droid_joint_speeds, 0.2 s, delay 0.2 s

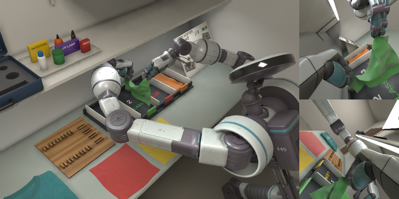R joints 110 44 -61 111 95 -46 -34, 734 26 250, 40 38 -83, -3 91 41, 0, tips 20 45 152, 26 58 153, 7 59 154. L joints 120 30 -75 66 122 -68 -59, 899 35 173, 6 -25 -97, -3 97 -25, 0, tips 22 -51 153, 31 -66 155, 6 -61 154. Torso joints 309. Base. Camera -143 965 1131, 53 -57 -63, -72 -69 2

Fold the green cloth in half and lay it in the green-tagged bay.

[0.07, 0.18, -0.01, 0.21, 0.12, -0.11, 0.10, 1.00, 0.000, 0.000, 0.000, 0.000, 0.000, 0.000, 0.000, 0.000, 0.000, -0.04, 0.13, 0.01, 0.41, -0.07, 0.17, 0.26, 1.00, 0.000, 0.000, 0.000, 0.000, 0.000, 0.000, 0.000, 0.000, 0.000, 0.004, 0.000, 0.000, 0.00]
